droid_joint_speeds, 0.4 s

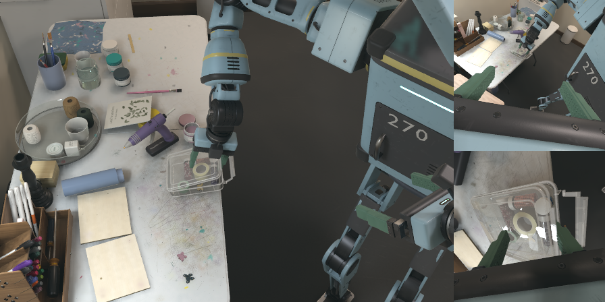R joints 37 92 -72 123 40 -50 10, 261 -494 69, 19 -19 -96, -69 68 -27, 70. L joints 85 27 -36 105 -65 86 -27, 387 40 524, -24 -82 -52, -96 29 0, 110. Torso joints 489. Camera 934 163 1201, -50 -43 -75, -65 76 0

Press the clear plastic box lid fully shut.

[0.00, 0.00, 0.00, -0.01, 0.01, 0.00, -0.01, 0.51, 0.00, 0.00, 0.00, -0.01, 0.00, 0.00, 0.00, 0.00, 0.000]
